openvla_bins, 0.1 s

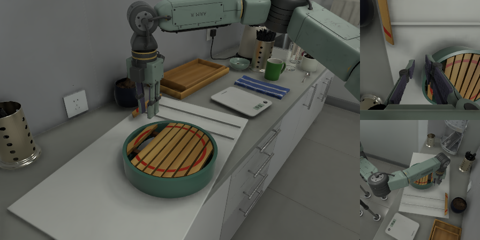R -93 -33 737, -2 84 54, 89 26 -38, 25. Base. Camera 467, 2 -84 -54

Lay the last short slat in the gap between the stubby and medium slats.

123 120 145 128 128 128 53 128 128 128
